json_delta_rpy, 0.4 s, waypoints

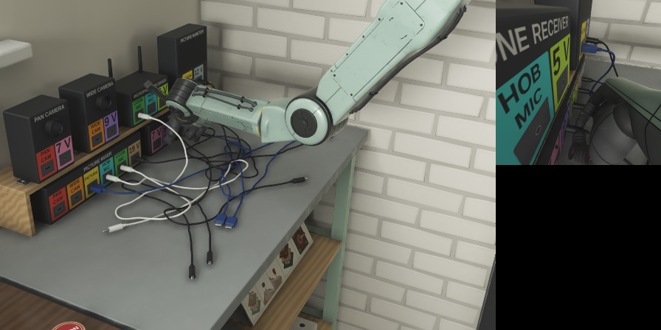R 764 -227 19, 50 -5 -86, -10 -99 0, 0, tips 21 43 128, 24 66 132, 8 54 76, -13 52 68. Base. Camera -47 1004 707, 39 -80 -46, -90 -45 2

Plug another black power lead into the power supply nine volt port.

{"arm": {"position": {"x": 0.2, "y": 0.0, "z": -1.1}, "rotation": {"roll": 0.1, "pitch": 0.0, "yaw": -0.1}, "thumb": {"thumb_x": 4.6, "thumb_y": 21.6, "thumb_z": -13.4}, "index": {"index_x": 4.8, "index_y": -21.7, "index_z": -15.7}, "middle": {"middle_x": 0.0, "middle_y": 0.1, "middle_z": 0.3}, "ring": {"ring_x": 0.0, "ring_y": -0.8, "ring_z": 0.7}}, "base": {"forward": 0.2, "left": 0.0, "turn_left": 0.0}}
